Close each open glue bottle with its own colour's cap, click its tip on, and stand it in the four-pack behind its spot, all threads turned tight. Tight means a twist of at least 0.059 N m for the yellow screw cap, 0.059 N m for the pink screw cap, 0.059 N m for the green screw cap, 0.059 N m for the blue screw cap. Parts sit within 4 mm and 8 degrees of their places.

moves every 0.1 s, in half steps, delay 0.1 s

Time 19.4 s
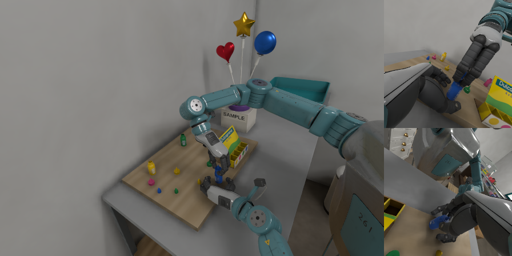C530 R516612371501600500558500419016t516531624i524563625m506561626e559567422 L516624369508532594600500492052t515486624i521420625m504419625e550614251

hold
hold
R500502500497500502500 Lt500496500i500504500m500504500
R501506502493500504500 Lt500495500i500505500m500505500
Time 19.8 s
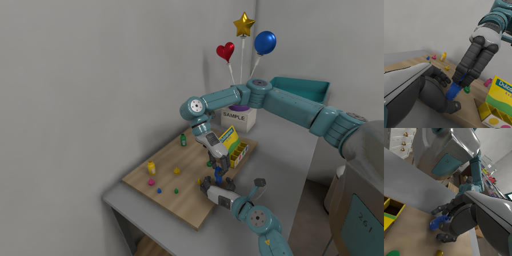C530 R516612371501600500558500419016t516531624i524563625m506561626e559567422 L516624369508532594600500492052t515486624i521420625m504420625e550614251

R501510502 Lt500495500i500505500m500505500
R500512500498504501500 Lt500496500i500502500m500501500
R500510500498522501500 Lt500489498i500507499m500503499
R500506500500546500500 Lt500498500i500502500m500501500
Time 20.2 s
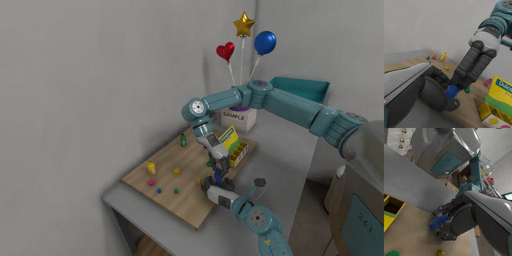C530 R516614371499600497556499417016t516531624i524563625m506561626e560568424 L516624369508532594600500492041t516480624i521425625m504424625e550614251

R501504502500572500500t501509497i499498499m500494497e555502542 Lt500502500i500499500
R501504502500592500500t501511497i499497499
R501504502500600500500t501512497m499493497
R501504502500602500500
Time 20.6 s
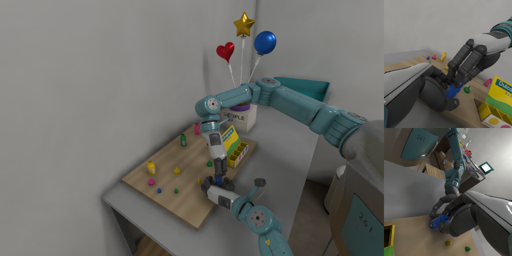C530 R516614371497600499503499400016t516531624i523563625m507561625e571569432 L516624369508532594600500492040t515480624i521426625m504425625e550614251

R501504502498598501500
R501504502498594501500i499496499
R501504502498594501500e532498512 Le498500501
R500504500498594501500
